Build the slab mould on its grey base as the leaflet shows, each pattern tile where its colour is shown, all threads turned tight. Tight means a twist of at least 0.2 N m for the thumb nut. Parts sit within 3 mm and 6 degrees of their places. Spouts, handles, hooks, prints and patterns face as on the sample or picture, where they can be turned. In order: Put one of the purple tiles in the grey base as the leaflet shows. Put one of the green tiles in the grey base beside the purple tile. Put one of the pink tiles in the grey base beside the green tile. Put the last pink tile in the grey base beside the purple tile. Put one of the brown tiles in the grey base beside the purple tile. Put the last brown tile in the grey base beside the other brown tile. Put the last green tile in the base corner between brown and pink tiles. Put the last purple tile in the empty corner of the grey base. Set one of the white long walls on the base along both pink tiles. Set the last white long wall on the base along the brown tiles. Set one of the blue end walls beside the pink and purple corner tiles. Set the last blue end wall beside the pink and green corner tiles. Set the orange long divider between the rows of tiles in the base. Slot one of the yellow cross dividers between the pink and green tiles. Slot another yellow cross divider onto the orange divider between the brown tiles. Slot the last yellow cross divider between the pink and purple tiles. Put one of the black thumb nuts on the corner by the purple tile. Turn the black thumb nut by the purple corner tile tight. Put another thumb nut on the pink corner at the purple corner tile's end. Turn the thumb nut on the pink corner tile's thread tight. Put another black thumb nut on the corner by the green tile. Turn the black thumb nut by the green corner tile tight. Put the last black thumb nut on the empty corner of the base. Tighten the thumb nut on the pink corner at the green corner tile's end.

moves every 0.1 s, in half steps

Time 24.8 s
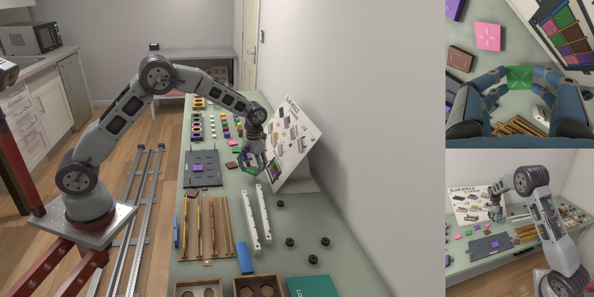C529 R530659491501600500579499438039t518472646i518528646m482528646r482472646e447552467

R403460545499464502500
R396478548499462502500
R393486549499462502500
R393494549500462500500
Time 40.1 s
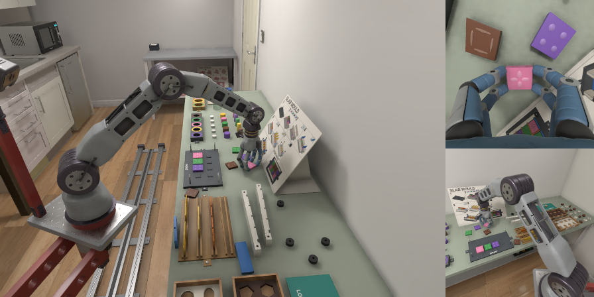C529 R529668513500600500573500568040t518472646i518528646m482528646r482472646e452562479

R458442486500514500500i500482495
R429440475500522500500m500482495
R406452467500530500500t500512497
R398470462500534500500
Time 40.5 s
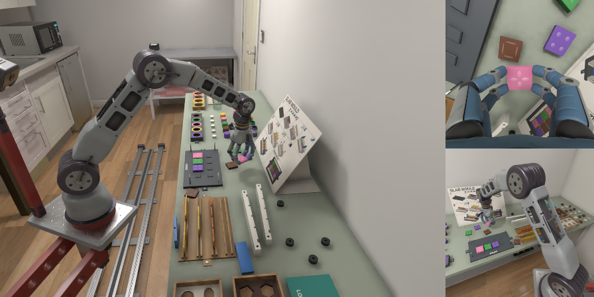C529 R519658510500600500580499559039t518472646i518528646m482528646r482472646e441549474

R391484461500536500500
R390492460499538502500
R390500460499538502500
R390506460499536502500
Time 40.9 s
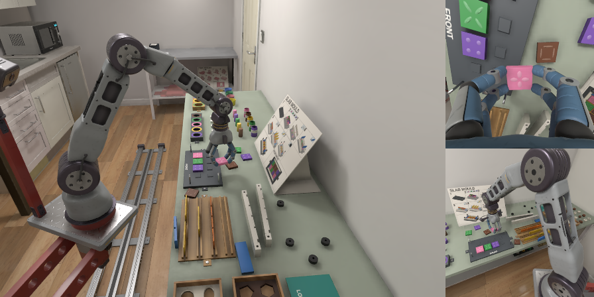C529 R495655501501600500594499534039t518472646i518528646m482528646r482472646e425537468

R391512461501536503500
R398520465501534503500
R424530472500526500500
R452534483500514500500
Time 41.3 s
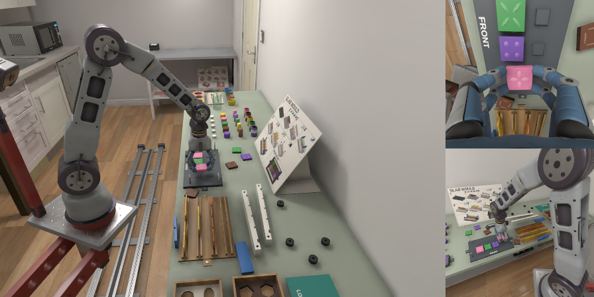C529 R475659494501600501599499512039t518472646i518528646m482528646r482472646e413531463

R479524493499506502500
hold
hold
hold
